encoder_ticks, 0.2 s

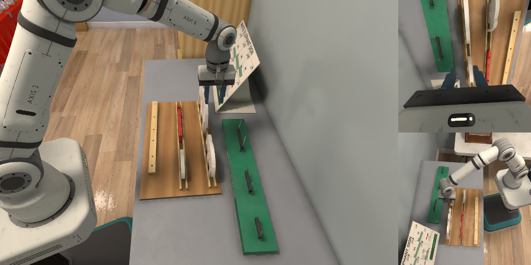R joints -9 31 90 0 59 -61, 628 85 232, 0 -1 -100, -94 34 0, 40. Torso joints 521. Base. Camera 303 -446 732, 31 60 -73, 90 -43 3
1949,2399,3076,2043,2715,1352,40,521,0,0,2048

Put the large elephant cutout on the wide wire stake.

1893,2409,3034,2052,2748,1399,40,521,0,0,2048
